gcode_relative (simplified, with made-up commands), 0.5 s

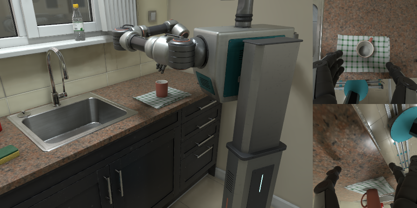R 610 -183 208, 0 37 -93, -100 7 3, 118, tips 0 -69 145, 23 102 129, 0 67 147, -23 102 130. L 552 110 376, 41 15 -90, 34 -94 0, 105, tips 0 62 145, 23 -61 146, 0 -61 147, -23 -60 146. Base. Camera -783 679 750, 86 -32 -39, -35 -94 -2

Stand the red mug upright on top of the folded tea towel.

T1 G91 G1 X0.0 Y0.0 Z0.0 A0.0 B0.0 C0.0 S118.0
T2 G91 G1 X-9.8 Y-4.2 Z34.7 A0.0 B0.0 C0.0 S105.9
